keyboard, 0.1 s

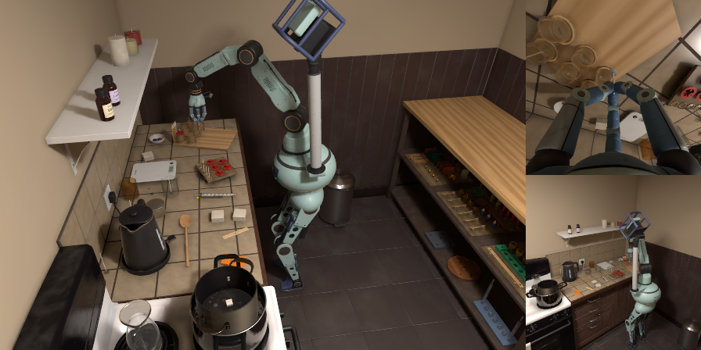R -365 965 1915, 0 100 -1, 17 -1 -99, 0, tips 0 -6 147, 6 5 147, -8 5 147. Base. Camera 2034, -1 57 82, 100 2 0

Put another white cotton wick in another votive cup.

> a4 w23
